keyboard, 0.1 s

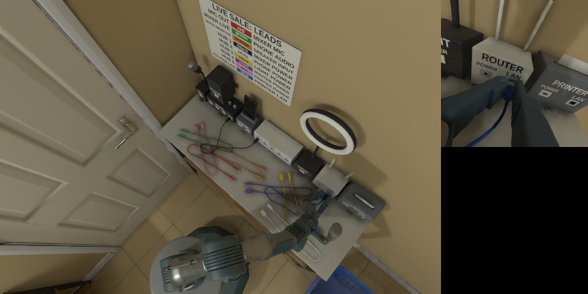R 296 1144 205, 66 35 67, 73 -7 -68, 13. Base. Camera 2046, -13 92 37, 99 14 0

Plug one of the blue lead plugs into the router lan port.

> d1 w1 i1 l1 x13
